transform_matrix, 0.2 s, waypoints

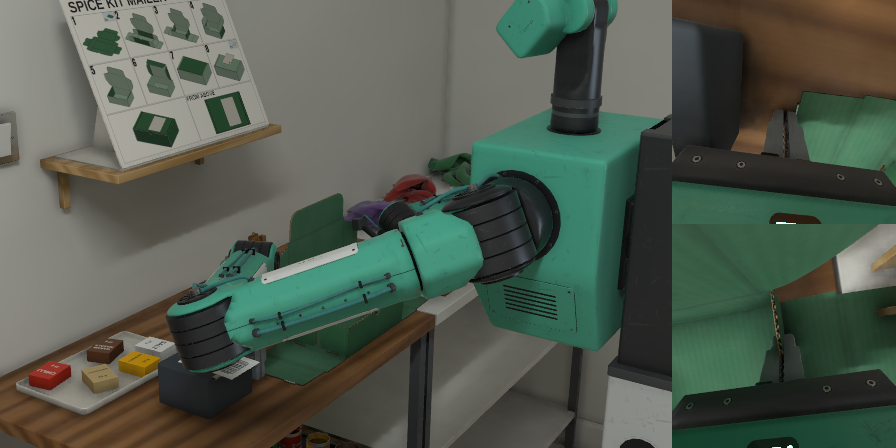R 538 -198 838, 41 -1 -91, -1 -100 1, 2. L 543 158 832, 0 -1 -100, 1 -100 1, 3. Base. Camera -467 1474 1652, 51 -80 -31, -84 -54 1
right matrix: 0.910 -0.005 0.415 0.538 -0.001 -1.000 -0.010 -0.198 0.415 0.009 -0.910 0.838; gripper: 0.002
left matrix: 1.000 0.007 0.002 0.543 0.007 -1.000 -0.011 0.158 0.002 0.011 -1.000 0.832; gripper: 0.003
base: 0.000 0.000 0.000

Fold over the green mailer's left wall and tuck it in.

right matrix: 0.915 0.013 0.404 0.538 0.017 -1.000 -0.007 -0.196 0.404 0.013 -0.915 0.829; gripper: 0.000
left matrix: 1.000 -0.002 0.008 0.543 0.000 -0.972 -0.236 0.146 0.009 0.236 -0.972 0.847; gripper: 0.008
base: 0.000 -0.001 -0.002
